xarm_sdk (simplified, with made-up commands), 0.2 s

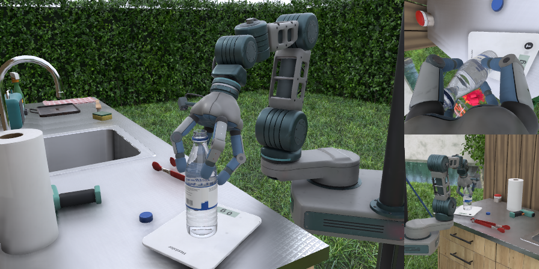R 342 410 152, 17 51 -84, -86 -35 -38, 60, tips 0 -38 157, 41 0 157, 0 41 158, -39 0 157. Camera 160 1008 404, 28 -92 -27, -96 -28 -3
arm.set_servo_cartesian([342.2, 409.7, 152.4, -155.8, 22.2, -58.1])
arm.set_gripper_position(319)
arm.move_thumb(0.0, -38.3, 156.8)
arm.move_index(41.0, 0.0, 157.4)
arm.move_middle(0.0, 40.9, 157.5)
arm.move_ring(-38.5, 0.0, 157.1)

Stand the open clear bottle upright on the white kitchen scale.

arm.set_servo_cartesian([342.6, 408.9, 148.3, -155.8, 22.2, -58.1])
arm.set_gripper_position(241)
arm.move_thumb(0.0, -25.3, 152.8)
arm.move_index(20.0, 0.0, 150.5)
arm.move_middle(0.0, 18.9, 150.5)
arm.move_ring(-18.5, 0.0, 150.1)
